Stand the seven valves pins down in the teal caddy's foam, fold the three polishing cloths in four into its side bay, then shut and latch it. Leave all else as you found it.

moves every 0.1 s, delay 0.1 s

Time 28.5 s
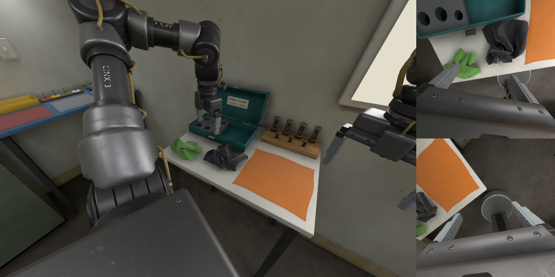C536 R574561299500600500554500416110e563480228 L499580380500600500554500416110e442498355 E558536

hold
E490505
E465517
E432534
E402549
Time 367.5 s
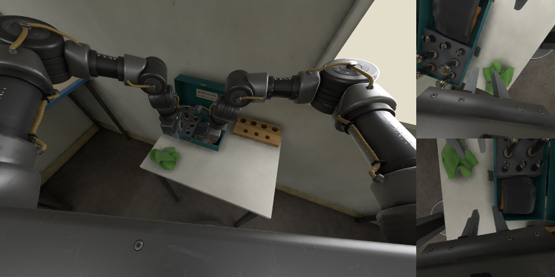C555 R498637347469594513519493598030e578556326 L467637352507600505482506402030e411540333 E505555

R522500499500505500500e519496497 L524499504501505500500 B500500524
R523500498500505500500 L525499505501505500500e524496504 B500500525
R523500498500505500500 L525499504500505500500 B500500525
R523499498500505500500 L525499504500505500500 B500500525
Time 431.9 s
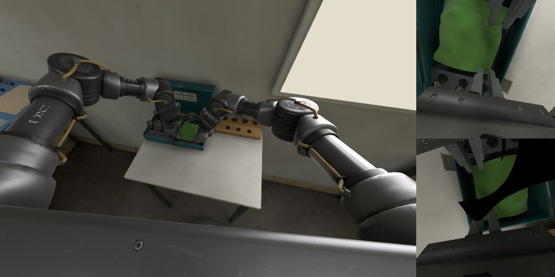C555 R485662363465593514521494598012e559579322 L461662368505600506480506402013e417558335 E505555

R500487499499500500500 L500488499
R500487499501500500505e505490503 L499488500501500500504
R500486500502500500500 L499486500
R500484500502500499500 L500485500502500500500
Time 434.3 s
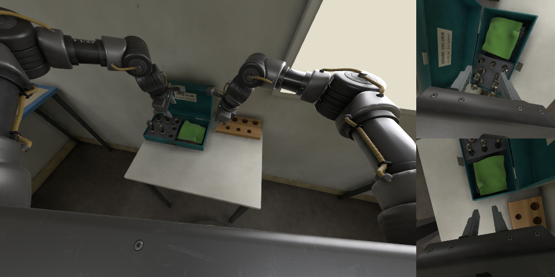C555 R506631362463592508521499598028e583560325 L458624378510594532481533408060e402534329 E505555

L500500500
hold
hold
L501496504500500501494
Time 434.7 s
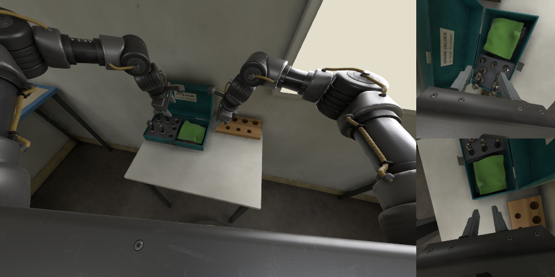C555 R506631362463592508521500598028e584560325 L458624378511594532481534408060e401534329 E505555

L502491508499500501488
L503485512
L503483514499500501491
L504481516499500502500
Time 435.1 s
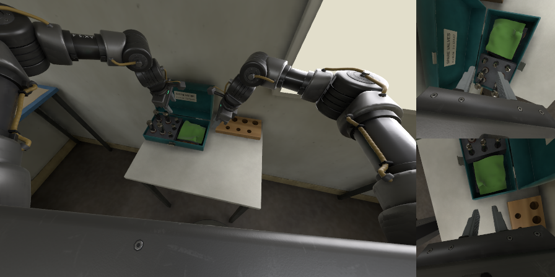C555 R506631362463592508521500598028e584560325 L458621381510594532481533408048e403532329 E505555

L504481516499499502493
L504482517499499502500e518486502
L504484519499499501495
L504488519498500501500
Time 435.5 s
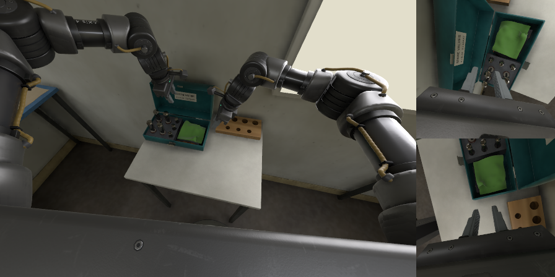C555 R506631362463592508521500598028e584560325 L459614387508595530480531407036e409528330 E505555

L504492519
L504497520499500501500
L504502521499500501496
L505505523499500501500
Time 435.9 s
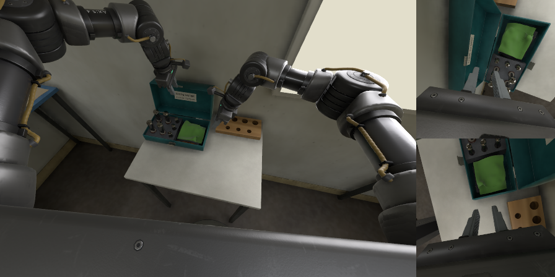C555 R506631362463592508521500598028e584560325 L461610395507596528480529406031e417527332 E505555

L506507524
L506508523499500500500
L504509522
L503508518499500500500
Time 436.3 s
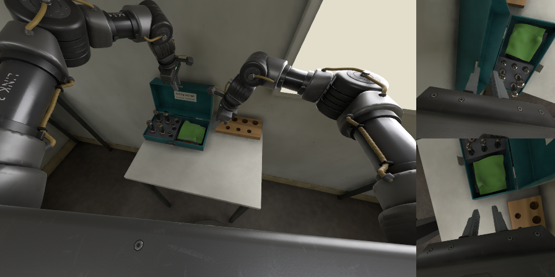C555 R506631362463592508521500598028e584560325 L463613404506596526480527406027e427531335 E505555

L503506514499499501497
L502503508
L501500503
hold
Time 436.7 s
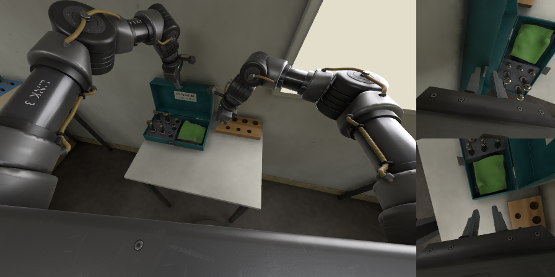C555 R506631362463592508521500598028e584560325 L464615410505597525480525405024e438536336 E505555

hold
hold
hold
hold
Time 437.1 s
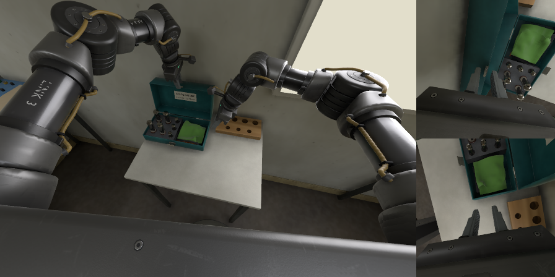C555 R506631362463592508521500598028e584560325 L464615410505597525481525405024e438536336 E505555

L501501500
L500503499
L500505499
L499506499
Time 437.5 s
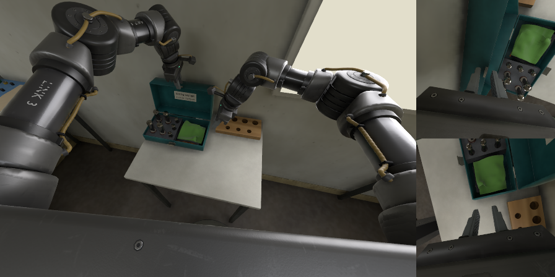C555 R506631362463592508521500598028e584560325 L464616410505597525480525405024e438536336 E505555

L500506499
L500505498
L500504498
L499503499
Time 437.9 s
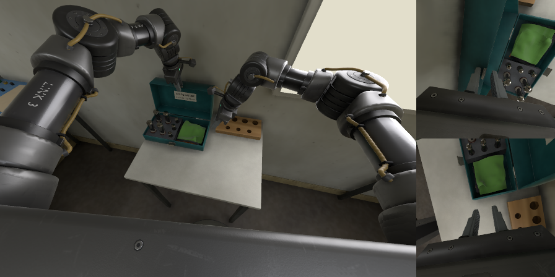C555 R506631362463592508521500598028e584560325 L464618410505597525480525405024e437537336 E505555

L499503499
hold
L499502498501500500500
L499501496
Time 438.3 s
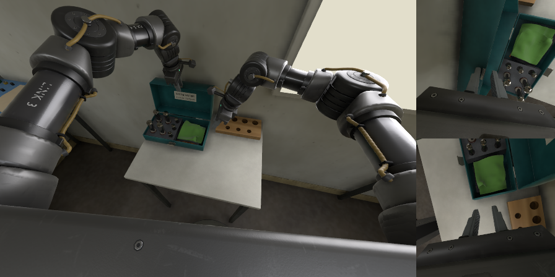C555 R506631362463592508521500598028e584560325 L464619410505597525481526405024e436538336 E505555

L498501494501501499500
L498501493502500499500
L498501492502500499500
L497501491503500500500
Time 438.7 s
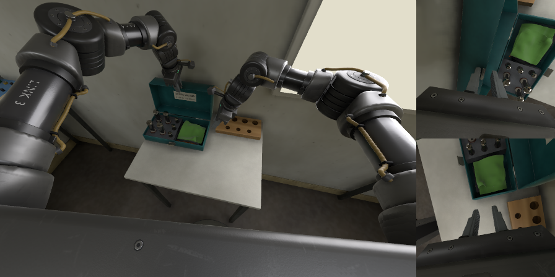C555 R506631362463592508521500598028e584560325 L464618408506596529480529406024e431536336 E505555

L497501490503500499500
L497501489504500499500
L497502487505500499500
L497502487506500499500
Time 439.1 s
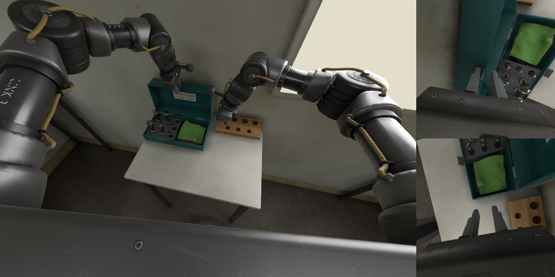C555 R506631362463592508521500598028e584560325 L463618404507594534481535408024e422535335 E505555

L497502486506500499500
L496502486506500499500e478496494
L496503486506500498500
L497503486505500498500
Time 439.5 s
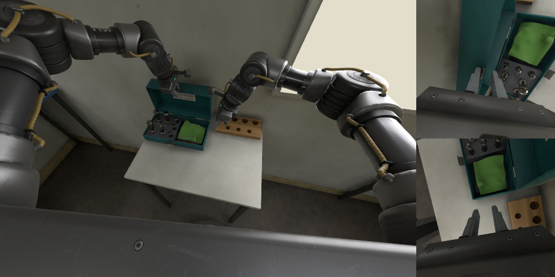C555 R506631362463592508521500598028e584560325 L462618399509590543481543412024e413533333 E505555

L497503487505500499500
L497503488505500499500
L498504489505500499500
L498504490505500499500
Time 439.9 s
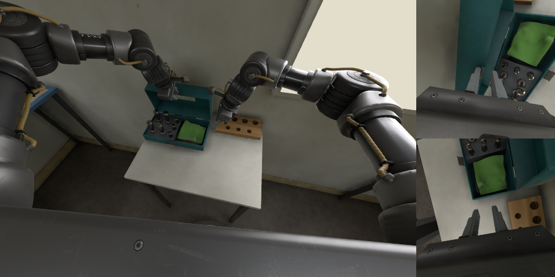C555 R506631362463592508521500598028e584560325 L461618394510586550483551416024e406533331 E505555

L499503491504501499500
L499503493503501499500
L499502496
hold
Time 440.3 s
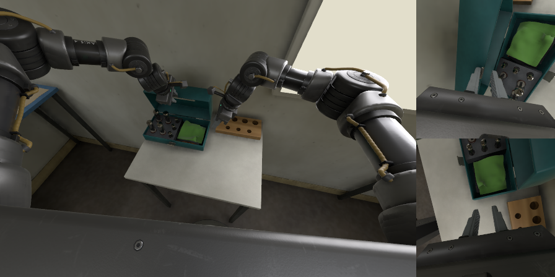C555 R506631362463592508521500598028e584560325 L460619391512583555483556419024e402535329 E505555

hold
hold
L500502497501500500500
L499503495503500500500
L499504493504500499500
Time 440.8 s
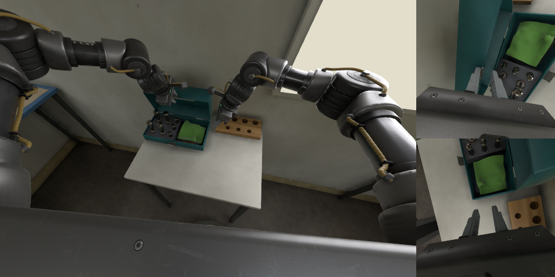C555 R506631362463592508521500598028e584560325 L460619391512582556483557420024e401535329 E505555

L499504492505500499500
L498505491505500499500
L498505490505500499500
L498506488506500498500
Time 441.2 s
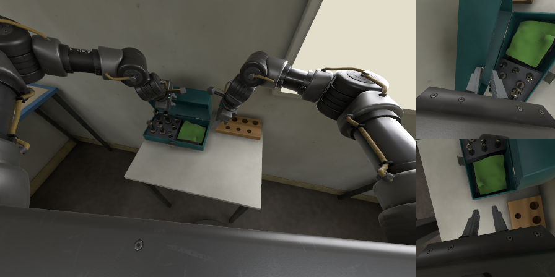C555 R506631362463592508521500598028e584560325 L459620387513578561484563424024e398537328 E505555

L497507487507500498500
L497507486507500498500
L497508487507500499500e492509497
L498508488507500499500
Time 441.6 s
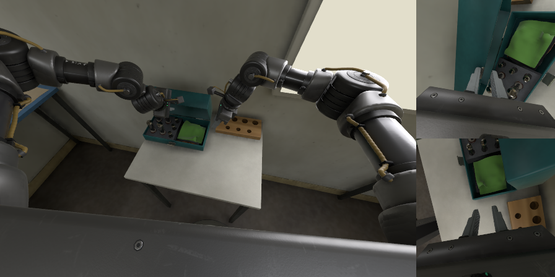C555 R506631362463592508521500598028e584560325 L458622382515571569486570430024e393541326 E505555

L498508489507500499500
L499508490507500498500
L498508490506500498500
L498507492505500499500
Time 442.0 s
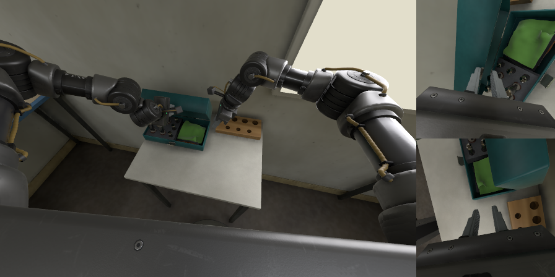C555 R506631362463592508521500598028e584560325 L457625378516564575487577437024e390545325 E505555

L498504495504500500508
L499500500
L501498504501500500517
L502495507
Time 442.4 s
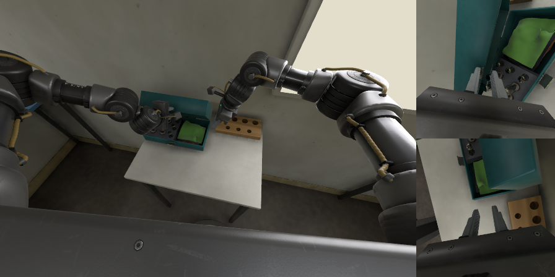C555 R506631362463592508521500598028e584560325 L457626376516560578487580441032e387549323 E505555

L502494508500500499515
L501493508499500500500
L500493508499500500514
L500493509
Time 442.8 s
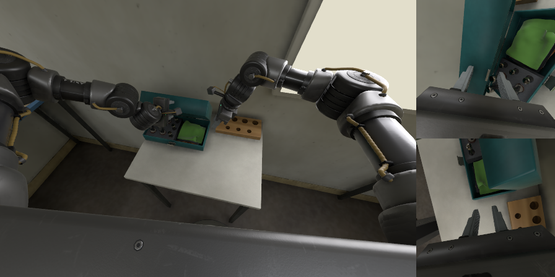C555 R506631362463592508521500598028e584560325 L457624379516561578487580441061e387548324 E505555

L498494509499500500514
L497494509498500501500
L496494508498500501514
L497495507
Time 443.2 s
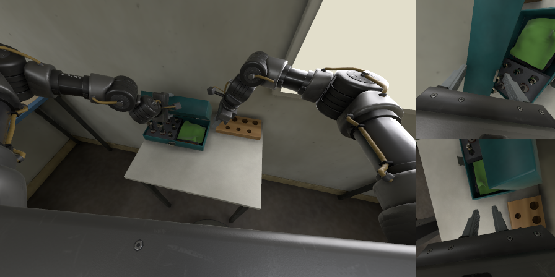C555 R506631362463592508521500598028e584560325 L457622383516562577487578439089e388546324 E505555

L498497506499500500500
L499498503
hold
hold
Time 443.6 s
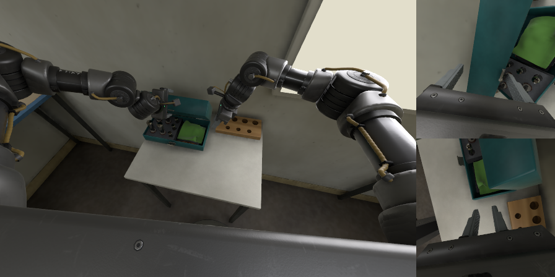C555 R506631362463592508521500598028e584560325 L456621385516563576487578438096e388544324 E505555

hold
L499502501
L497505503499500500500e500499499
L495507505498500500500
L495507505498500500500
L495508504498500501500
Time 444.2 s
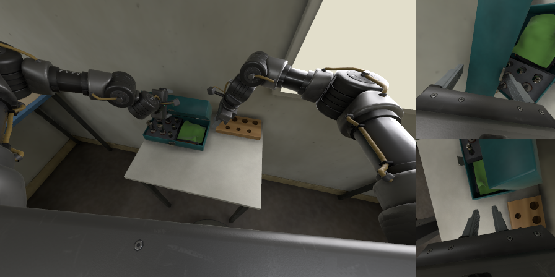C555 R506631362463592508521500598028e584560325 L455622386516564575487577438096e387544324 E505555

L495507503
L496505501
L496504498
L495503495
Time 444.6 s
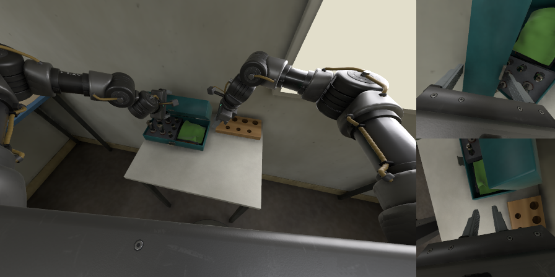C555 R506631362463592508521500598028e584560325 L453625387515565574486576436096e387545323 E505555

L495503493501500499500
L494503491
L494503491
L495502490502500500500
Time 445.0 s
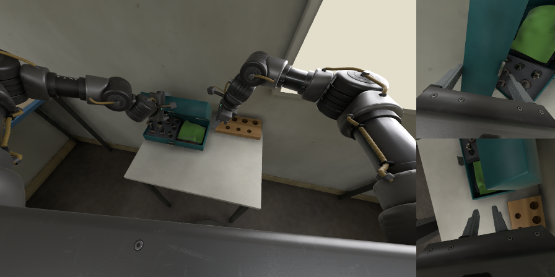C555 R506630362463592508521500598028e584560325 L451626385516565575487576437096e384547321 E505555

L495503490
L495504490502500500500
L495505491503500499500
L495507490504500499500
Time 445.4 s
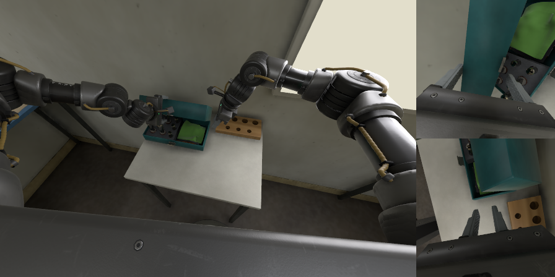C555 R506631362463592508521500598028e584560325 L449627381516563576487578438096e381549319 E505555

L495508489504500499500
L496509489505500499500e486522488
L497509490505500499500e486527486
L498509491505500498500e488526487
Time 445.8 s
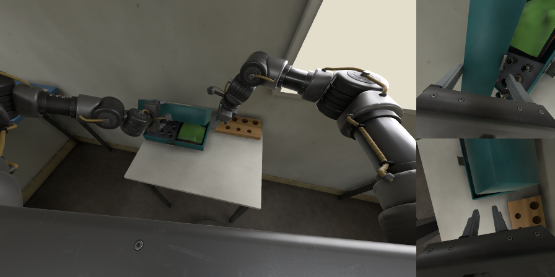C555 R506631362463592508521500598028e584560325 L447630377517558579488581443096e376555315 E505555

L498509491505500498500
L498511491505500499500e493528488
L498511492506500499500e495533487
L498512493506500499500
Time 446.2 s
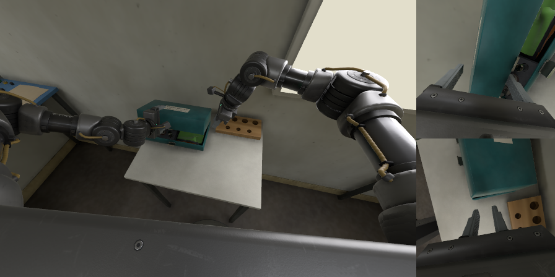C555 R506631362463592508521500598028e584560325 L446634373517553583489585448096e372565311 E505555

L498511493506500499500
L499511495505500499500
L499511495504500499500e502524492
L499510496504500499500e502524491
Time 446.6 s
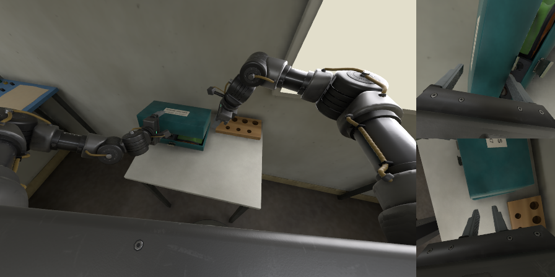C555 R506631362463592508521500598028e584560325 L446639371518547586490588454096e373576308 E505555

L499510495504500499500e502524490
L499509496504500499500
L499509496504500499500
L500508497
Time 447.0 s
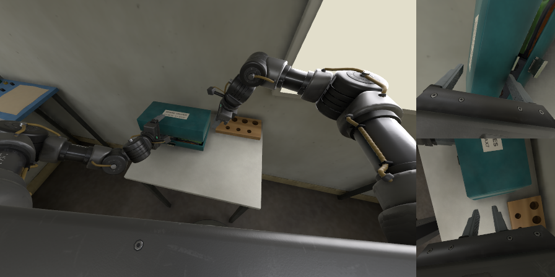C555 R506631362463592508521500598028e584560325 L445643369519542589491591458096e374585304 E505555

L500506498502500500500
L500503499
L500501499501500500500
hold
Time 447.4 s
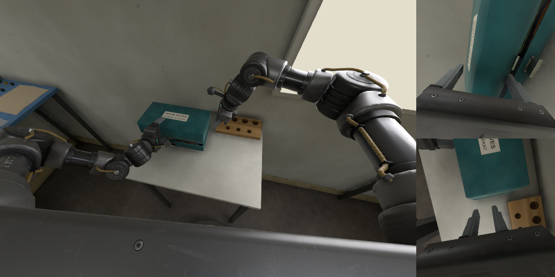C555 R506631362463592508521500598028e584560325 L445646368519540590492592461096e375589303 E505555

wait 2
L500500499
hold
L500501498
L500502498
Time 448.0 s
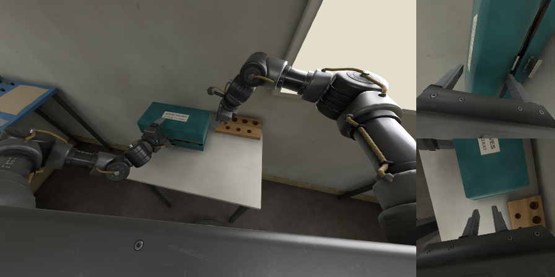C555 R506631362463592508521500598028e584560325 L445646368519539590492592462096e375589303 E505555

L500502498
L500502498
L499502498
L499502497
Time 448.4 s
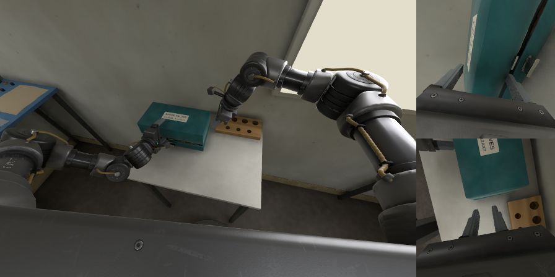C555 R506631362463592508521500598028e584560325 L445647367519539590492592462096e375590303 E505555

hold
L500502498
L500502498
L500502497
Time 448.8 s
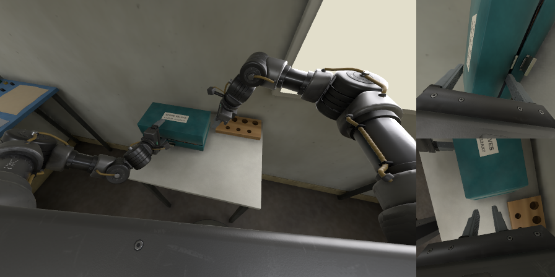C555 R506631362463592508521500598028e584560325 L445648366519539590492592462096e375591302 E505555

L500501497
L499501497
R499500500 L499501497
R497501501 L499501497501500500503
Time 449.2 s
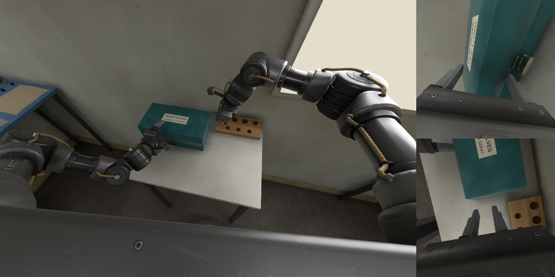C555 R506631362463592508521500598028e584560325 L444648365519539590492592462096e375592302 E505555

R493502503 L499500496
R490502504499500499500 L499500496502500499505
R487502505 L499500494
R485502506 L499500492502500499503
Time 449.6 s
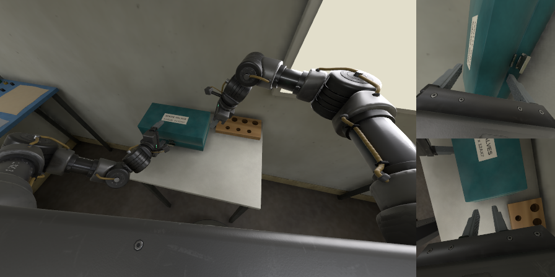C555 R504632363463593507521500598028e581560325 L444648364519538591492593463101e375593301 E505555

R483503507500500499500 L499500489
R482504508500500498500 L499499488502500500503
R480504509 L500500486502500500500e499514488
R479504509500500498500 L499500487503500500503e498515486
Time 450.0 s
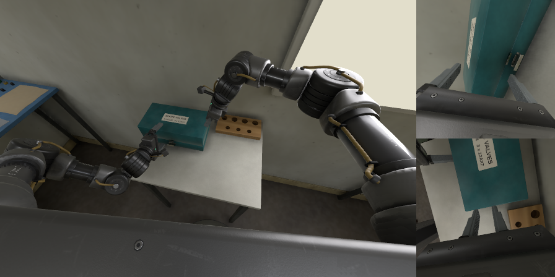C555 R497633366465593507521500598028e572560326 L444648359519536591493593465107e375596298 E505555

R478504509500500498500 L499500488e498514486
R478504509500500498500 L500500489502500499500e499511488
R479505508500501498500 L503501490e501512489
R479504509 L505502492e503512490
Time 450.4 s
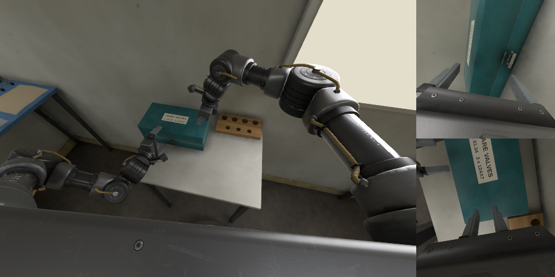C555 R488635369467594506521500598028e559559326 L444648355520533592493594468110e374601293 E505555

R481504508500500499500 L507504493501500500500e505514491
R482503508500500498500 L509505493e507515491
R483504507 L510507492501500500500e508516491
R485503506 L510507493e508515491
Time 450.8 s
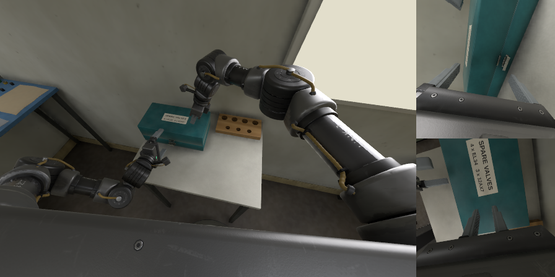C555 R481636372469595506521500598028e544558324 L446650352520532593493595469110e375606290 E505555

R489503505500500499500 L508506495501500500500e507513492
R492501504 L507504496e505511493
R495500503 Le503506495
hold
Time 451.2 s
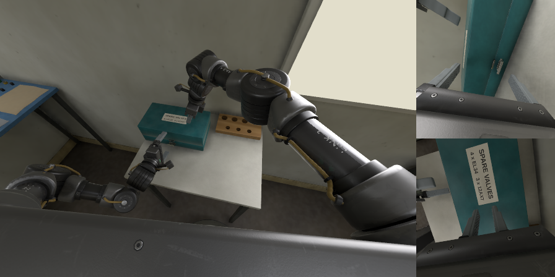C555 R476637374470595506521500598028e531558320 L449652350520531593493595470110e378611286 E505555

hold
L501500500
hold
hold
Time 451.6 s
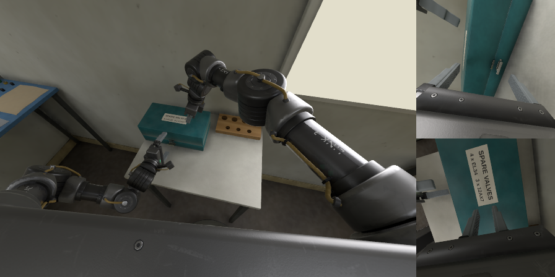C555 R476637375470595506521500598028e529558319 L450652350520531593493595469110e378612286 E505555

R500502498500500502500 L501500502
R501503497501500504500 L502500504e500502498
R503504496501500506500 L504500506e500503497
R503503496502500507500 L505500506499500500500e501503496
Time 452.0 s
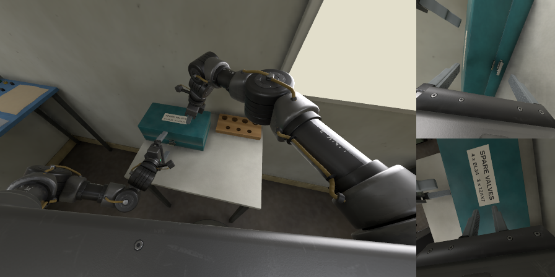C555 R476638374468594507521500598028e534559321 L450652351520531593493595469110e379612286 E505555

R502504495502500507500 L505500507e502502498
R501504496502500507500 L504501507499500500500e502502499
R501505496501500506500 L503501507
R501504498500500504500 L502500507
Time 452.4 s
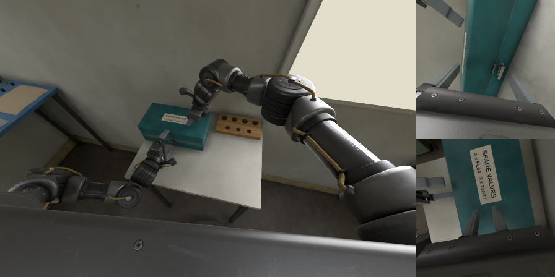C555 R477640372459591509521499598028e547564324 L452653354519532593493595468110e379613285 E505555

R501505498500500502500 L502500507499500500500
R500505499500500501500 L502500507
R500505500 L502500506
R500504500 L502499506499500501500
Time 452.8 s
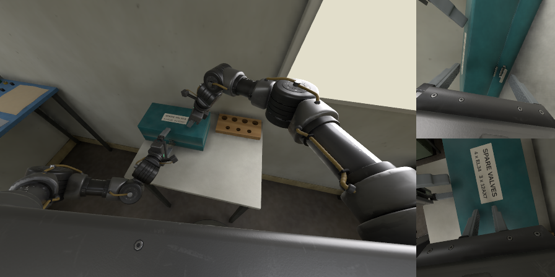C555 R477642372456590509521500598028e551566324 L452653357519533592493594467110e380612286 E505555

R500504500 L501498505
R500505500 L501498504499500500500
L500498503
L500497502
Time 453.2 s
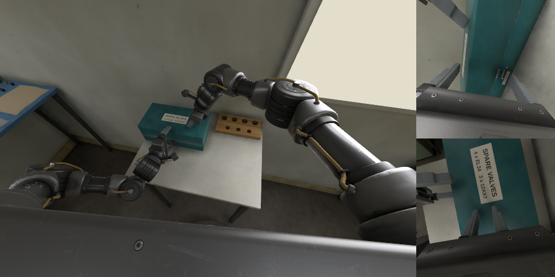C555 R477642372456589510521500598028e551567325 L453652358519534592493594467110e380612288 E505555

L500496501
L500495501
L500496502
L500495502
